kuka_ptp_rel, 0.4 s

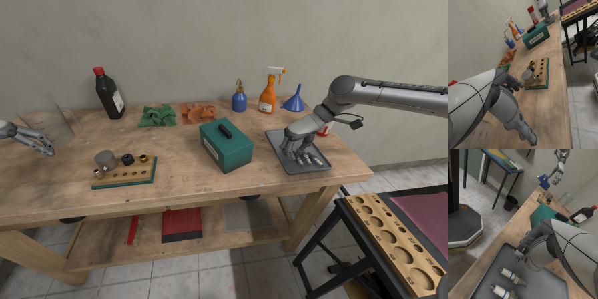R joints 70 83 -70 110 127 -60 -59, 553 -311 212, 0 0 -100, -2 100 0, 7, tips 17 39 134, 26 63 135, 7 61 135, -11 47 60. L joints 23 92 -9 106 117 -69 -33, 539 474 303, 0 0 -100, -58 82 0, 104, tips 9 10 133, 25 -112 135, 6 -113 135, -11 -113 131. Torso joints 663. Base. Head -8 42. Camera 138 -11 647, 73 -10 -67, -14 -99 0

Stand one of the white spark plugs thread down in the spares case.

R: PTP_REL {A1 6.89, A2 1.20, A3 -0.99, A4 1.33, A5 -1.11, A6 1.85, A7 13.22}
R: GRIP(0.0)
L: PTP_REL {A1 0.07, A2 -0.03, A3 -0.04, A4 -0.01, A5 -0.03, A6 -0.03, A7 0.03}
